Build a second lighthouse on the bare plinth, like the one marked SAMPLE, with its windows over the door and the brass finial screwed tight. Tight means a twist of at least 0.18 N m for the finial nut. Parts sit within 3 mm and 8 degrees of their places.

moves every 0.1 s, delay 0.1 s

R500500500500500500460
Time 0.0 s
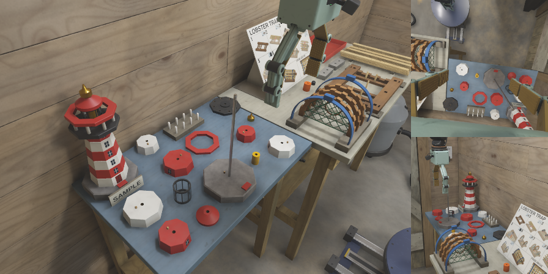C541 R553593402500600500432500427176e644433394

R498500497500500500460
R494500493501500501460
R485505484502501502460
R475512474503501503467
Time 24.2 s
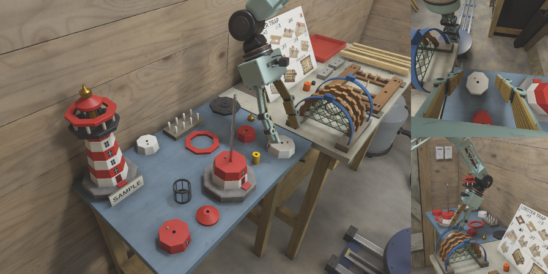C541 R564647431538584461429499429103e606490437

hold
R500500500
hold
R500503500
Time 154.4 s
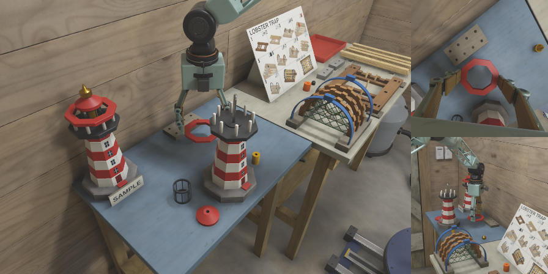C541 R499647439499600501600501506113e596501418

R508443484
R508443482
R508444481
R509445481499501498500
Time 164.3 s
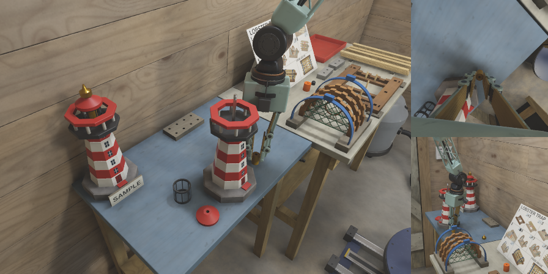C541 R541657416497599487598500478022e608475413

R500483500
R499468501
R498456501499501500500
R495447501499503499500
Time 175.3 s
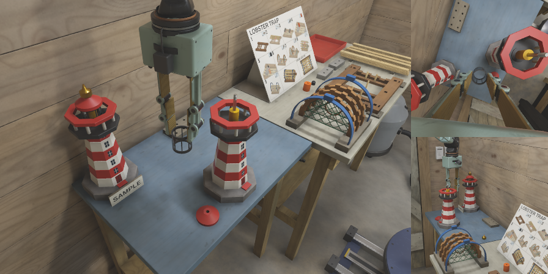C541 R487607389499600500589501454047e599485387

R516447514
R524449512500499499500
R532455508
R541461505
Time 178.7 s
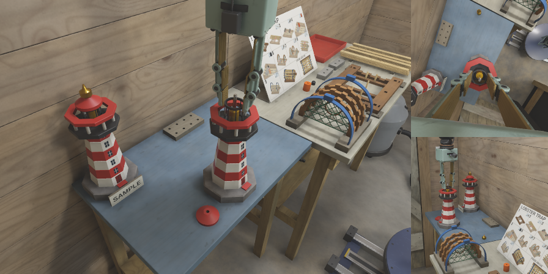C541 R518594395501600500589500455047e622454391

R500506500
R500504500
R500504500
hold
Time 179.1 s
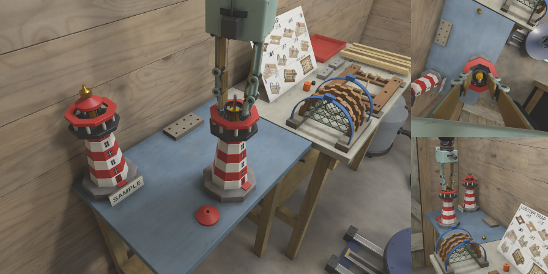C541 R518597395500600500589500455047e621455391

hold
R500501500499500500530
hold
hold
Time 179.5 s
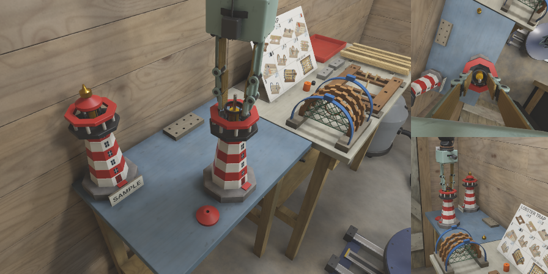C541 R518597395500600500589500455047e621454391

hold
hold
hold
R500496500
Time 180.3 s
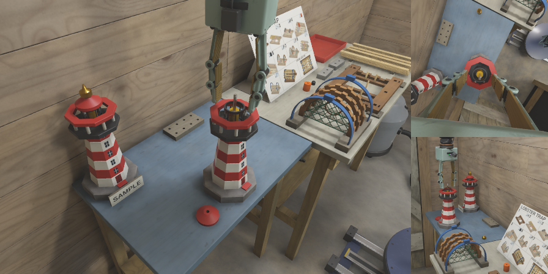C541 R517592394500600500589500455078e622453390

R477508456505500497500
R477520456505500497500
R478530458505500498500
R481538464505500498500
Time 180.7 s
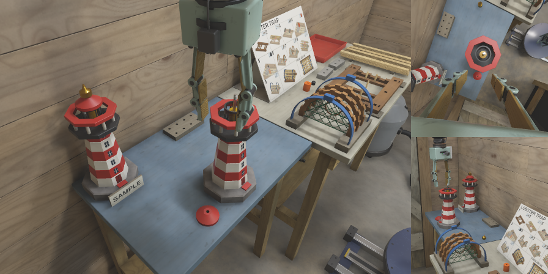C541 R508596377505600506589499455078e614463379

R485544471505500498500
R489551479505499499500
R494553487505499499500
R497554494505500500500
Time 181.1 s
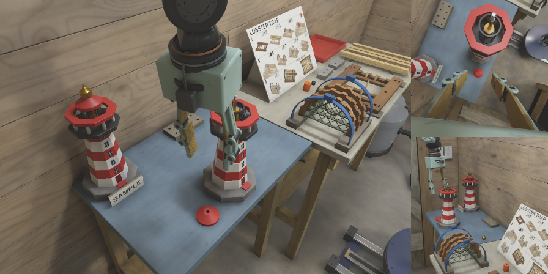C541 R502614366509599514589498455078e603480369

R499556498505500500500
R500552499504500500500
R500548500504499500500
R500542500503500500500
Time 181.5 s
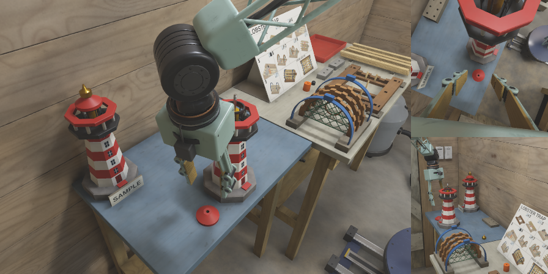C541 R502635365511597520589499454078e596495364

R501537500502500500500
R500529500501500500500
R499521500
R500513500
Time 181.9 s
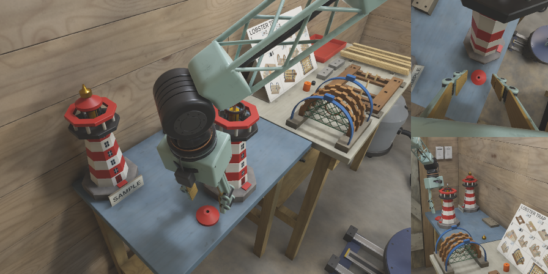C541 R502649365512597523589499454078e592506362

R500506500
hold
hold
hold
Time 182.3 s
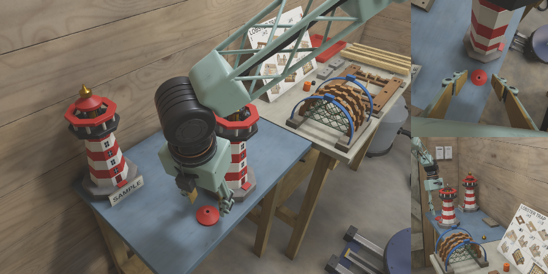C541 R502652365512597523589500454078e591508362

R500504500
R500510500
R500518500
R500521500
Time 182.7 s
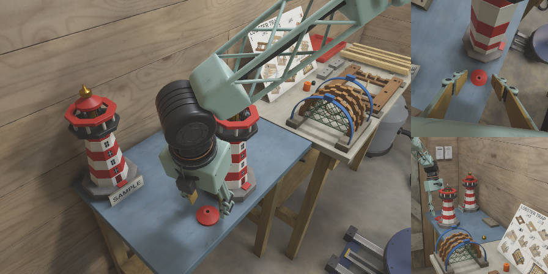C541 R502654365512597522589500454078e591509362

R500519500
R500513500
hold
R500502500
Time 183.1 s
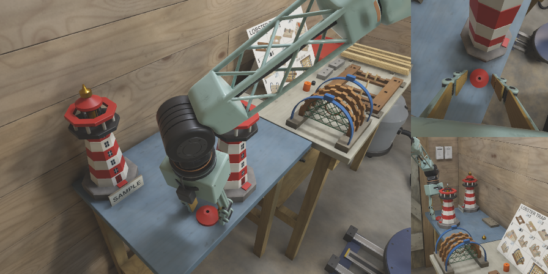C541 R502661365512597523589500454078e589514361

hold
hold
R500500500500500500460
R500500500
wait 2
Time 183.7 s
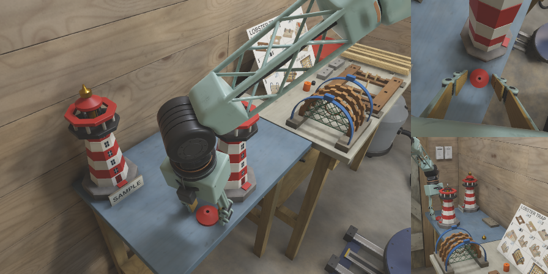C541 R502661365512597522589500454077e589514361

hold
hold
R500499500
R500491500
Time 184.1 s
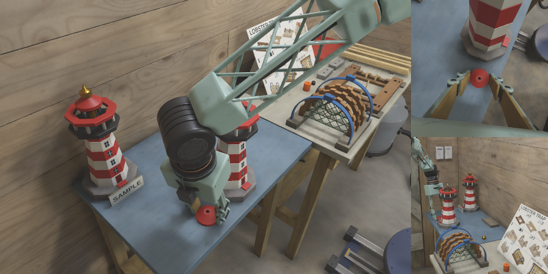C541 R502661365512597522589500454060e589514361

R500481500
R499463502
R498450504
R497442507
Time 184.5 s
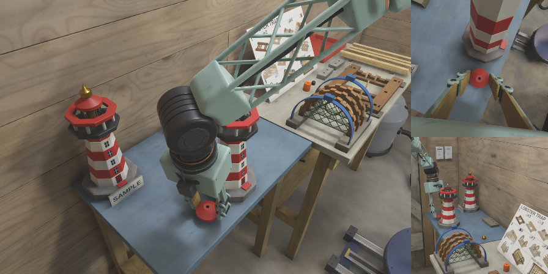C541 R502654366511597523589501455060e591509362

R495442509
R495442510
R494441511
R494441511501500499500
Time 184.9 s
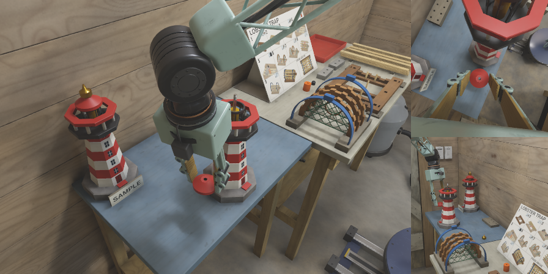C541 R500630369510597522589501455060e596495365

R494442511
R495442511
R496442512
R499443515
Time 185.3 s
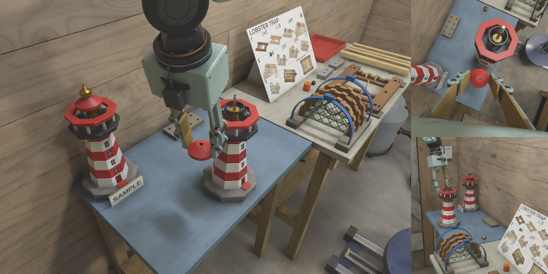C541 R498606373510597522589501455060e600486368

R504444518
R514451523
R525460528
R535477531
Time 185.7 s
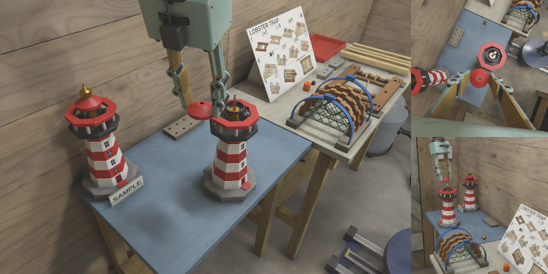C541 R500584380510597523589501455060e606476372

R539492530
R534504526
R526508518
R514511510
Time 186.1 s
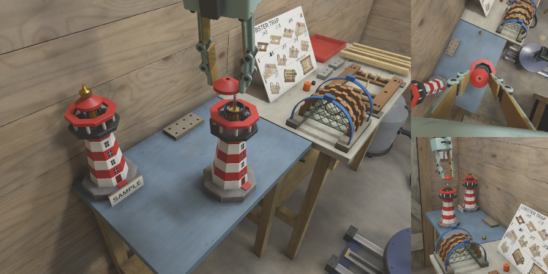C541 R514579392510597523589501455060e617458379

R505511504
R500507501
hold
hold
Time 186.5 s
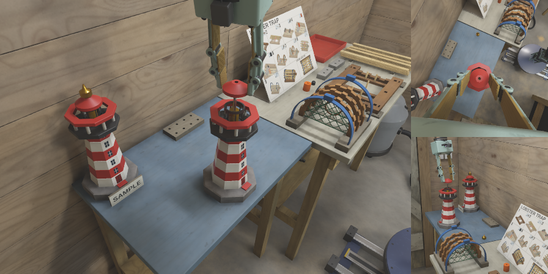C541 R518583395512597523589500455060e618457380

hold
hold
R500503500
R500507500
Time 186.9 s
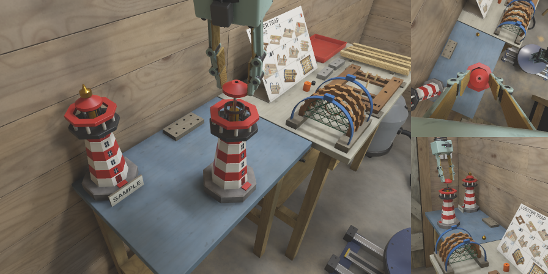C541 R518582395511597523589500455060e618457380

R500509500
R500508500
hold
hold
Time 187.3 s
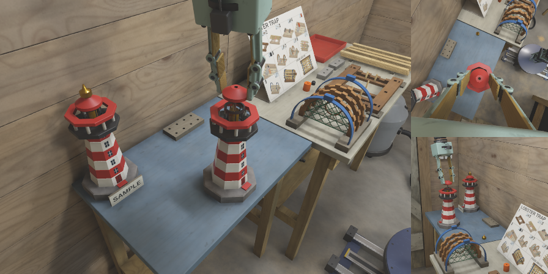C541 R518586395512597523589500455060e617459380

hold
hold
R500505500
R500511500
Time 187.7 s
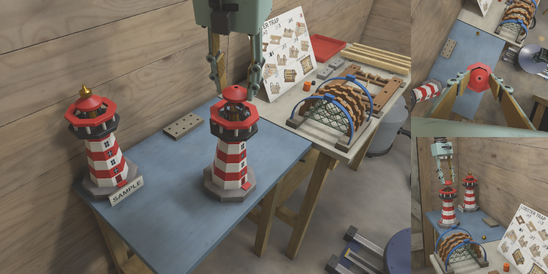C541 R518586395511597523589500455060e617458380

R499516500
R499517500
R500513500
R501509500
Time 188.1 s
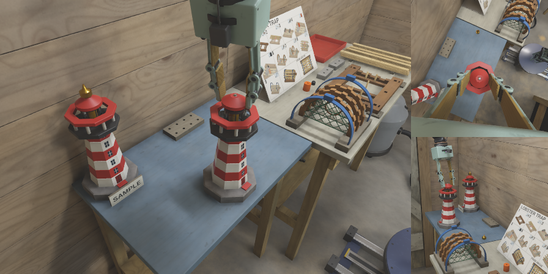C541 R518592395512597523589500455060e615461380

hold
hold
hold
R499501500500500500511
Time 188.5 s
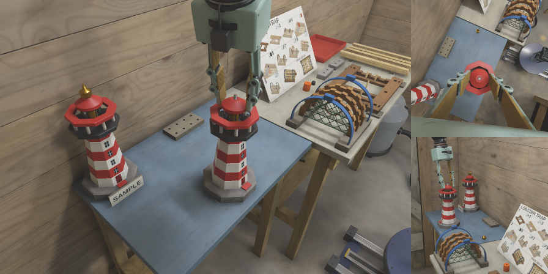C541 R518593395511597523589500455060e615461380

hold
hold
hold
R500498500
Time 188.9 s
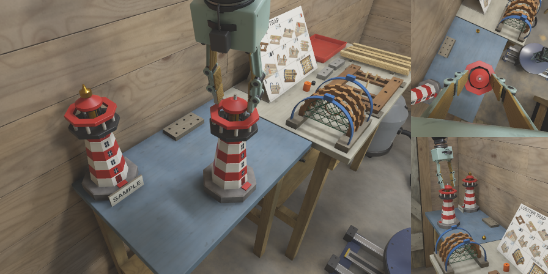C541 R518594395511597523589500455071e615462380

R500492500
R500484500
R501479500
R501480500
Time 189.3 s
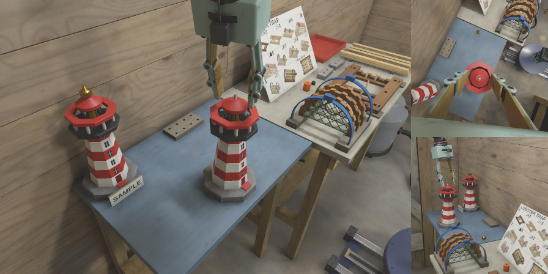C541 R518589395511597523589500455071e616460380

R500488500
hold
hold
R500500501
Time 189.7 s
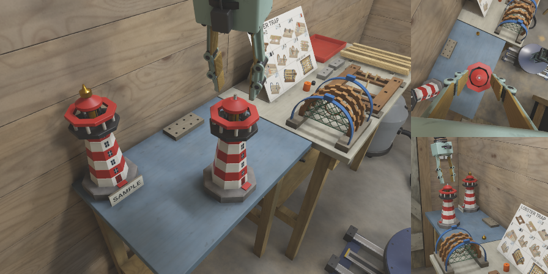C541 R518585395511597523589500455071e618458380

hold
hold
R501495504499500500472
R504491511
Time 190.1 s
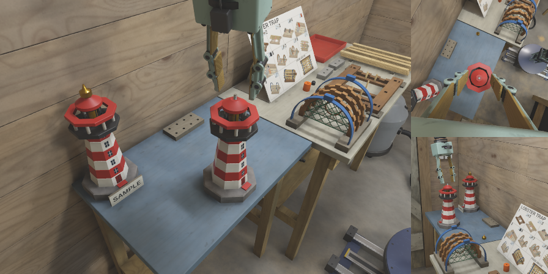C541 R518585395511597523589500455071e617458380

R509492527498500501500
R513498540497500501500
R516509549496500501500
R515518548496500502500
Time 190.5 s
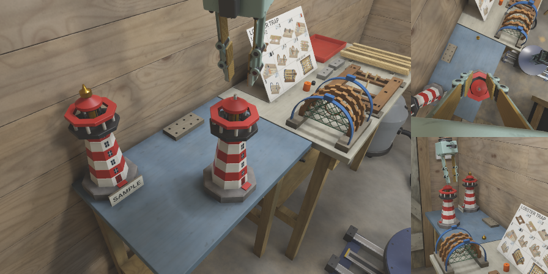C541 R522583407510597520589500455043e621454386

R515528544496500502500
R514533542497500502500
R513536540497500502500
R512538539497500502500
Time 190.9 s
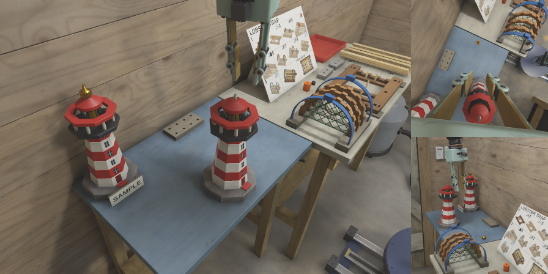C541 R528595425508599515589500455043e623452399

R512538538497500502500
R512539537497500502500
R512539537497500502500
R512540537497500502500
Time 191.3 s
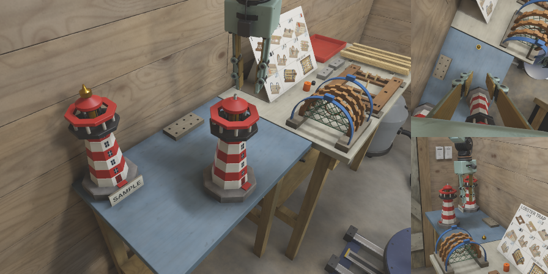C541 R533611440506599510589499455043e622456410

R512539536497500503500
R513539537497500503500
R512539537498500502500
R511539536498501502500
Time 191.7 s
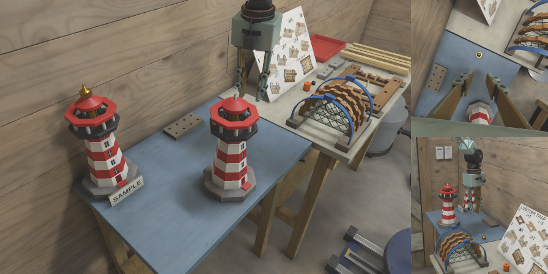C541 R539627456503600505589499455043e620463423

R511537532498500502500
R510534530498500503500
R508532524498500502500
R506529519
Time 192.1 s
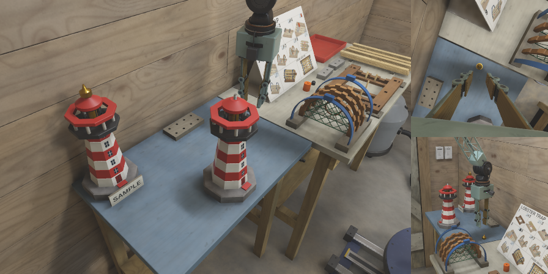C541 R543642469501600501589499455043e617471436

R504523511500500501500
R502516505
R501508501
hold
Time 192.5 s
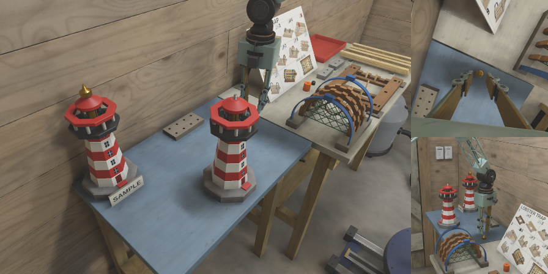C541 R544651473501600500589499455043e616478441

hold
hold
R500505500
R500511500
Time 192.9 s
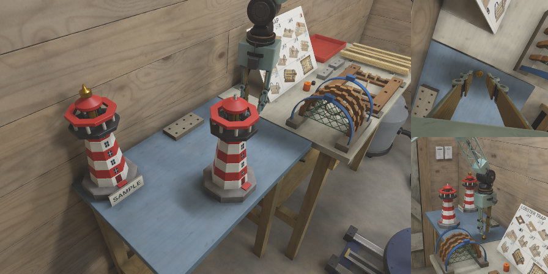C541 R544651473500600500589500455043e615478441

R500520500
R500524500
R499521500
R500514500
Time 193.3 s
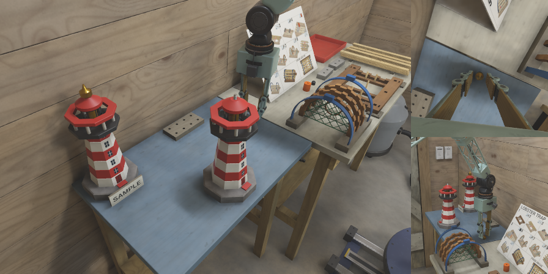C541 R544659473501600500589499455043e613483442

R500506500
hold
hold
hold
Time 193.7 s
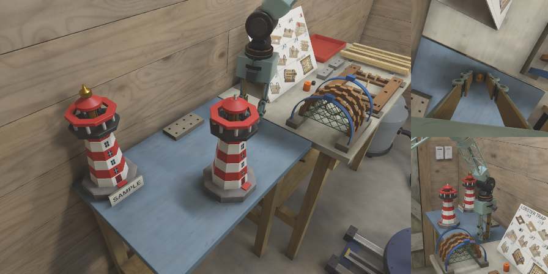C541 R544662473500600500589500455043e612485443

R500500500500500500460
R500500500500500500460
R500500500500500500460
R500500500500500500462
hold
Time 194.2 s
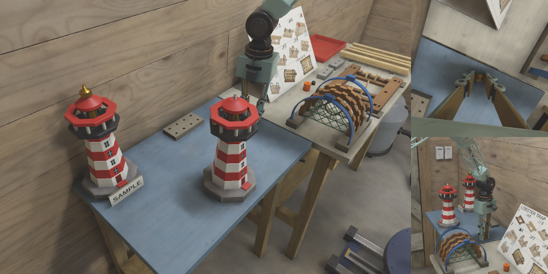C541 R544662473500600500589500455027e612485443

hold
R500498500
R500492500
R500482499
R499466498500499500500
